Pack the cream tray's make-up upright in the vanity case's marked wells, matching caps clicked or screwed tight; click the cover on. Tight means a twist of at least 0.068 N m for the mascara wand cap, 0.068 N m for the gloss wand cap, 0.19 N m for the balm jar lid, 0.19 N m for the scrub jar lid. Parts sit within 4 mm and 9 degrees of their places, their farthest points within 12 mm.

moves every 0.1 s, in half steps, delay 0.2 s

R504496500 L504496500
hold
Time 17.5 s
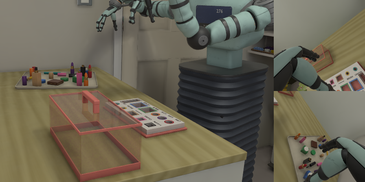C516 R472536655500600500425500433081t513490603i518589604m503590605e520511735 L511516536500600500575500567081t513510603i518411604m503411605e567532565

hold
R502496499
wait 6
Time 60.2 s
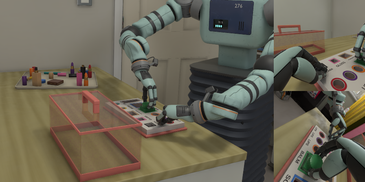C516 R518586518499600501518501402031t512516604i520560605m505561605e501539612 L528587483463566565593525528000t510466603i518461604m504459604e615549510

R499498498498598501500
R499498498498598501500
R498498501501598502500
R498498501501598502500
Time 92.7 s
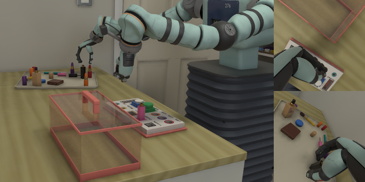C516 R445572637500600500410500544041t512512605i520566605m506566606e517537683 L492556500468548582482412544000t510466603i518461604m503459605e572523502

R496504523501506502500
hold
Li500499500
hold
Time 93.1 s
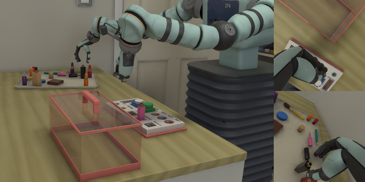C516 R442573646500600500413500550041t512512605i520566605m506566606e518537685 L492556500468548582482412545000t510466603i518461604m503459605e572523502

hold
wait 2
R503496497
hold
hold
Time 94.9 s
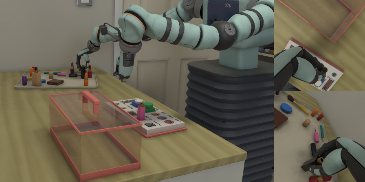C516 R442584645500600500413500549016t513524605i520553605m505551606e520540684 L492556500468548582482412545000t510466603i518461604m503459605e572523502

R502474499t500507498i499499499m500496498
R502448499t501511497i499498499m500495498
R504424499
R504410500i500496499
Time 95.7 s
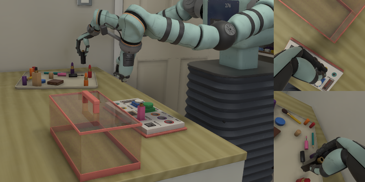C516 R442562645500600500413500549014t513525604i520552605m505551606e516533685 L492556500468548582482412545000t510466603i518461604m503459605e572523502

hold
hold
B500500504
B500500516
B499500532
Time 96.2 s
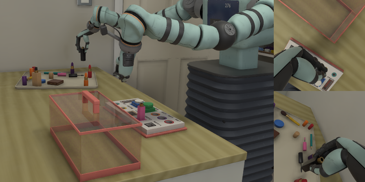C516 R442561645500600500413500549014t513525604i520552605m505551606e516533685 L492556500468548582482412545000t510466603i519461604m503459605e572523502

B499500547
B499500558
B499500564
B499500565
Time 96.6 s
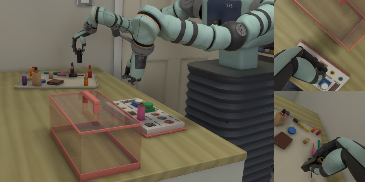C516 R439561625500600500408500539014t513525604i520552605m505551606e506533671 L505556487459548577477412542000t510466603i519461604m503459605e587523497

B499500561
B499500552
Li500498500 B500500539
B500500523
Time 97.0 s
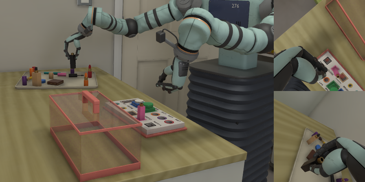C516 R439561591500600500402500520014t513525604i520552605m505551606e496533650 L530556468445548568469412537000t510466603i519461604m503459605e607523494

hold
hold
hold
hold
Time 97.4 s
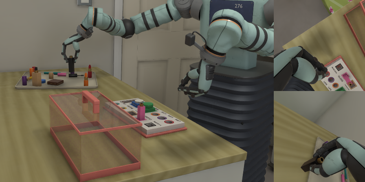C516 R440561581500600500401500515014t513525604i520552605m505551606e495533645 L538556463441548565467412535000t510466603i518461604m503459605e612523493

hold
hold
R518496480500496500500
R535494458500492500500
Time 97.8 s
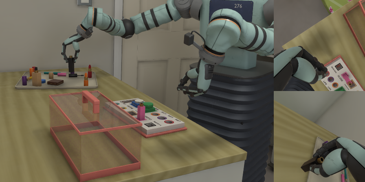C516 R440561581500600500401500515014t513525604i520552605m505551606e495533645 L538556463441548565467412535000t510466603i518461604m503459605e612523493

R551494439500488500500t500508498i499495498
R561494427500486500500
R566492421500484500500
R567492418500484500500
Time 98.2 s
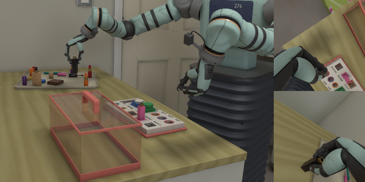C516 R448561571500600500400500508014t513525604i520552605m505551606e495535637 L537556464441548565467412535000t510466603i518461604m503459605e612523493

R567494418500484500500
R567494418500484500500
R567494420500484500500
R567494420497484499500
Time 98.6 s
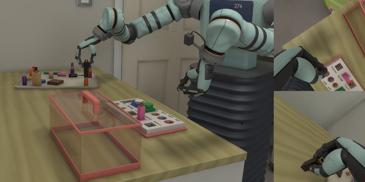C516 R462561553500600501400500496014t513525605i520552605m505551606e498538623 L538556463441548565467412535000t510466603i518461604m503459605e612523493

R567494420497484499500e515496434
R566494421500484500500
R566494421500482500500
R566494421500482500500
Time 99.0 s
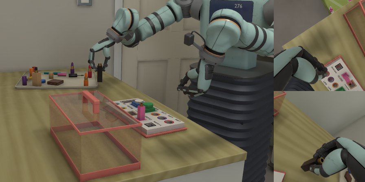C516 R477560535500600500401500483014t513525605i520552605m505551606e502538609 L538556463441548565467412535000t510466603i518461604m503459605e612523493

R566494421499484498500
R566494421497484499500
R566494421498484501500
R564494421498484501500e535468435
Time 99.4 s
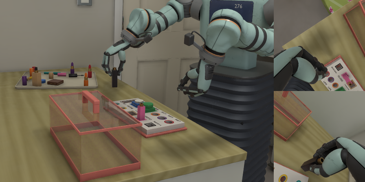C516 R492560516500600501404501471014t513525605i520552605m505551606e509536593 L538556463441548565467412535000t510466603i518461604m503459605e612523493

R566494421497484499500
R564496423497484499500
R563506424500484500500
R558518430500484500500
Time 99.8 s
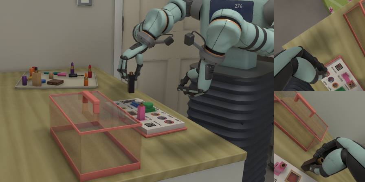C516 R506559498500600500409500459014t513525605i520552605m505551606e518529579 L538556463441548565467412535000t510466603i518461604m503459605e612523493

R543542446497488499500
R527562466496492500500
R514564486
R504552499 Li500499500
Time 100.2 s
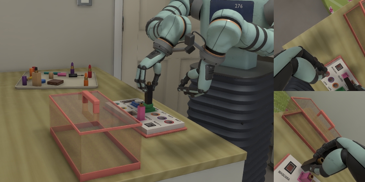C516 R518567484500600501413501450014t513525605i520552605m505551606e530526570 L538556463441548565467412535000t510466603i518461604m503459605e612523493

R500528504
R500506504500500500500 Lt501497500
hold
hold
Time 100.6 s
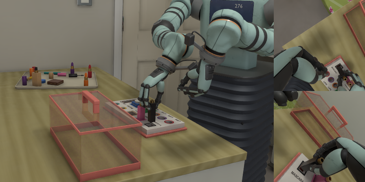C516 R519576482500600500414500450014t513525605i520552605m505551606e533528570 L538556463441548565467412535000t510466603i518461604m503459605e612523493

hold
hold
R498496507
hold
R498496507 Lt501498499
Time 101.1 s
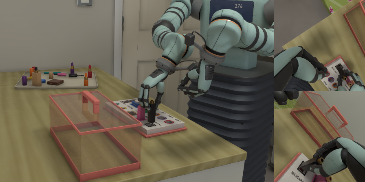C516 R519576483500600500414500450014t513525605i520552605m505551606e532528570 L538556463441548565467412535000t510466604i518461604m503459605e612523493

hold
hold
hold
R501502502501492504500
R501508502503486507500
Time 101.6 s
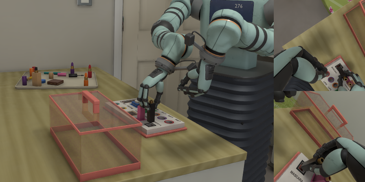C516 R518576483500600500414500450014t513525605i520552605m505551606e532528570 L538556463441548565467412535000t510466603i518461604m503459605e612523493

R501510504
R501512504501498502500
R500514504
R501514504
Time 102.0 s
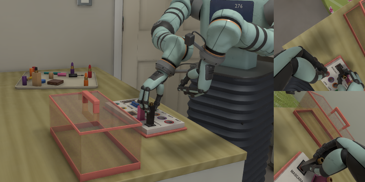C516 R518579483497600502417498444014t513525605i520552605m505551606e533529570 L538556463441548565467412535000t510466603i518461604m503459605e612523493

R501512504
R500508504
R500502504
hold
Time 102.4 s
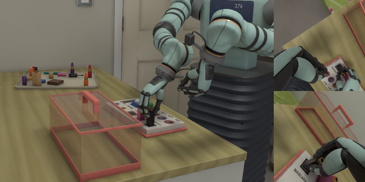C516 R519582482496600502417498444014t513525605i520552605m505551606e534530570 L538556463441548565467412535000t510466603i518461604m503459605e612523493

hold
Rt500504499i500498500m500497499
Rt500501500i500499500m500499500
R502494506t500499500i500501500m500501500
Rt500499500i500502500m500502500 Li501498500
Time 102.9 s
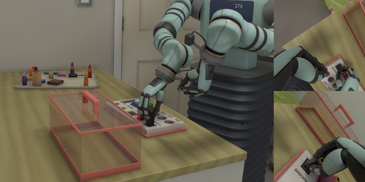C516 R518583482496600502417498444015t512524605i520552605m505551606e534530570 L538556463441548565467412535000t510466603i518461604m503459605e612523493

R500494504t500498500i500503500m500503500
R500490504t500497500i500503500m500503500
R500472504t500492500i500508500m500510500
R499454509t500490500i500512500m500513500e479484502
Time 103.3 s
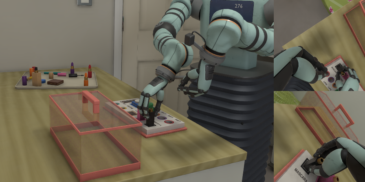C516 R518582483496600502417498444020t512522605i520555605m505554606e534530570 L538556463441548565467412535000t510466603i519461604m503459605e612523493

R486450531499502498500
R472452556499504498500
R460470578500506500500m500502499 Li500498500
R454488591500508500500
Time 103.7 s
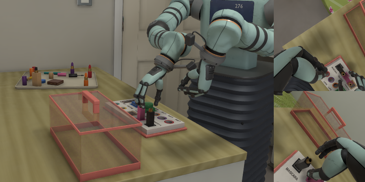C516 R515572488497600501416498446041t512513605i520566605m505566606e524530576 L538556463441548565467412535000t510466603i519461604m503459605e612523493

R452498596502510499500
R452500596502510499500e451528577
R452498596501508497500
R452498596499508498500
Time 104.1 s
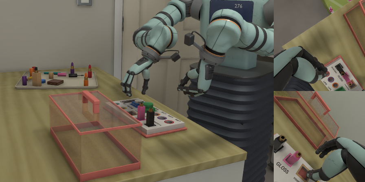C516 R505571508497600501413498451042t512512605i520567605m505567605e512538593 L538556463441548565467412535000t510466603i518461604m503459605e612523493

R451498594500510500500
R451498594502510499500
R451500594502508499500e471500584
R451500594502508499500e472494588
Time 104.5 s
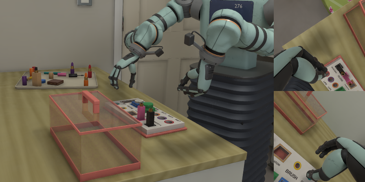C516 R494571528498600501410498457043t512512605i520567605m505567605e504543611 L538556463441548565467412535000t510466603i518461604m503459605e612523493

R452498596500510500500e479492588
R453498594500510500500
R453498594501508497500
R453498594501508497500
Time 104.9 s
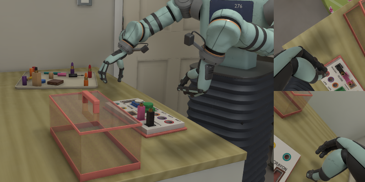C516 R482572549498600500407498463043t512512605i520567605m505567605e498541632 L538556463441548565467412535000t510466603i518461604m503459605e612523493

R452496592500508500500
R454496591500508500500
R455498593500510500500
R455498593500510500500
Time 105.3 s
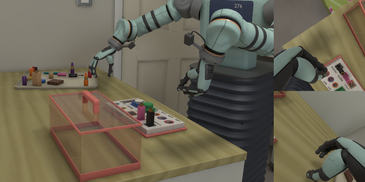C516 R471572569499600500405499468043t512512605i520567605m505567605e497535652 L538556463441548565467412535000t510466603i518461604m503459605e612523493

R452498592500508500500
R452498592500508500500
R454498591500508500500
R458498585500508500500
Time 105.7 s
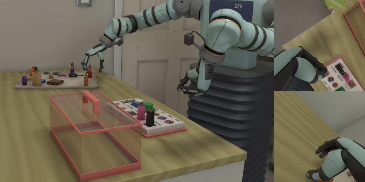C516 R460572590500600499403500474043t512512605i520567605m505567605e500526669 L538556464441548565467412535000t510466603i518461604m503459605e612523493

R468504566502506499500
R479510545503504501500
R490506523501504502500
hold
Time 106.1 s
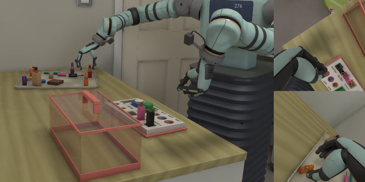C516 R452574604500600500402500479043t512512605i520567605m505567605e503519679 L538556464441548565467412535000t510466603i518461604m503459605e612523493

hold
Li500499500
hold
hold
R504496499
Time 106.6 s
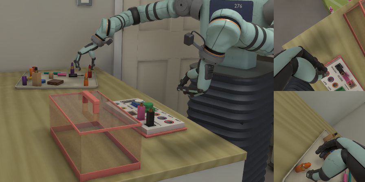C516 R451574605500600500402500480043t512512605i520567605m505567605e504519679 L538556464441548565467412535000t510466603i518461604m503459605e612523493

R505496496
hold
hold
R504518500t501502500i500499500m500499500
R505540502t501507500i500493500m500494500
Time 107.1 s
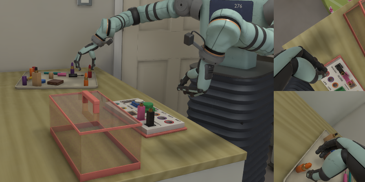C516 R452574605500600500402500480043t512512605i520567605m505567605e504520679 L538556464441548565467412535000t510466603i518461604m503459605e612523493

R503550503t500513500i500488500m500489500
R503552501t500512500i500488500m500488500
R503540501t500503499i500497500m500497500
R504524500t500505498i499497499m500498499
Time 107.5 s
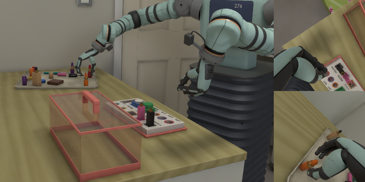C516 R452584605500600500402500480026t513520605i520558605m505559605e505527677 L538556464441548565467412535000t510466603i518461604m503459605e612523493

R504510500t500501500i500498500m500498500
Rt500502500i500496500m500496500
Rt500502501m500496501
Rt500501500i500500499m500501500
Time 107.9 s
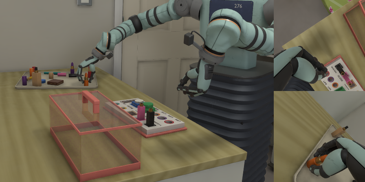C516 R452589605500600500402500480017t513525604i520554605m505555605e506529677 L538556464441548565467412535000t510466603i518461604m503459605e612523493

Rt501505498i499499499m500499499
Rt501506498
R503482497500498500500t500506499i500496500m500497499 Li501498500
R508460493t500505499
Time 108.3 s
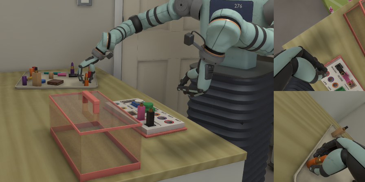C516 R452589605500600500402500480015t513526604i520554605m505554605e506529677 L538556464441548565467412535000t510466603i518461604m503459605e612523493

R523454472500492500500i500496499
R548468441500482500500t500506499i499496499m500497499
R561480420500478500500
R565486412500476500500
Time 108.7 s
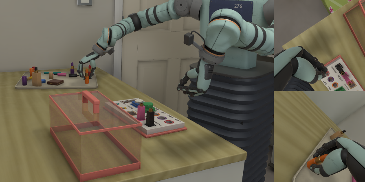C516 R456582600500600500403500475014t513526604i520553605m505554605e504528675 L538556464441548565467412535000t510466603i519461604m503459605e612523493

R565486412500476500500
R565486412500476500500
R565488414500476500500
R565488414497476499500
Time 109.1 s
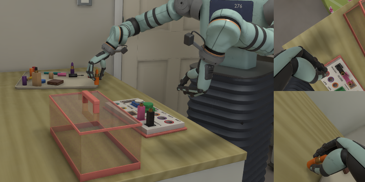C516 R470580581500600500409500458014t512526605i520553605m505554605e501535664 L538556463441548565467412535000t510466603i519461604m503459605e612523493

R565486414497474499500
R565486414500474500500
R567488414500476500500e494518419
R565488414500476500500
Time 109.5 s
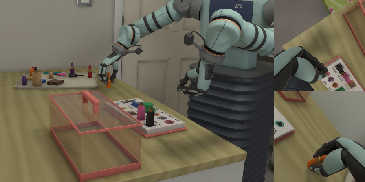C516 R484578562500600500419500441014t512526605i520553605m505554605e500542649 L538556463441548565467412535000t510466603i519461604m503459605e612523493

R563488415500476500500 Li500498500
R565488414497476499500
R565486414497476499500
R565486414500476500500
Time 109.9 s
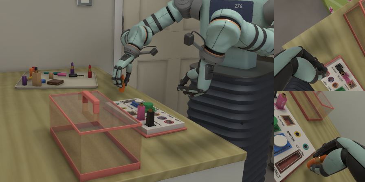C516 R498576543499600501431500427014t512526605i520553605m505554605e501545630 L538556463441548565467412535000t510466603i519461604m503459605e612523493

R565488414500476500500
R563488415497476499500
R562494418497476499500
R560504423498476501500
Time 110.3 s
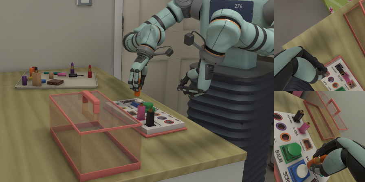C516 R513574524499600501446500416014t512526605i520553605m505554605e505545611 L538556463441548565467412535000t510466603i518461604m503459605e612523493

R547520439498482501500
R526538466498490501500
R511534489
R503516501
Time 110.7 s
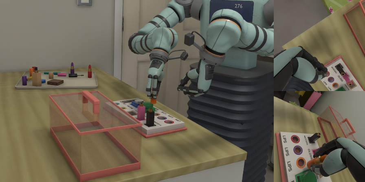C516 R524577508499600501459500409014t512526605i520553605m505554605e512545600 L538556463441548565467412535000t510466603i518461604m503459605e612523493

hold
hold
Rt502506498m500498500
hold
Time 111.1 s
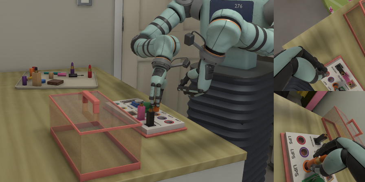C516 R525581507499600500460500408014t512526605i520553605m505554605e512546600 L538556463441548565467412535000t510466603i518461604m503459605e612523493

hold
R497498503t500505498
Rt500504499i500497499
hold
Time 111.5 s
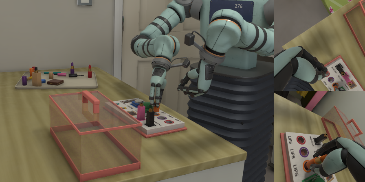C516 R525581507499600500460499408014t513526604i520553605m505554605e512546600 L538556463441548565467412535000t510466603i518461604m503459605e612523493

Rm500499499
hold
hold
R501500502499500498500
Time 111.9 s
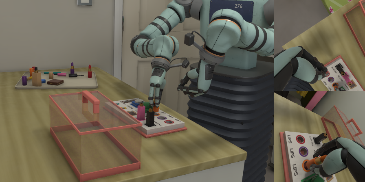C516 R525581508499600500460499408015t513526604i520552605m505554605e512546600 L538556463441548565467412535000t510466603i518461604m503459605e612523493

R499506503499500496500
R499510503
R501512502
R501516502
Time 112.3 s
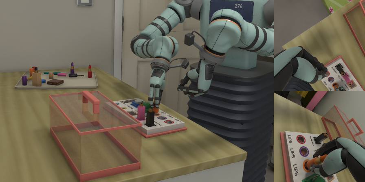C516 R524583508501600499460500408015t513526604i520552605m505554605e512547601 L538556463441548565467412535000t510466603i518461604m503459605e612523493

R501516502
R503512503
R501510504498500501500
R501504502
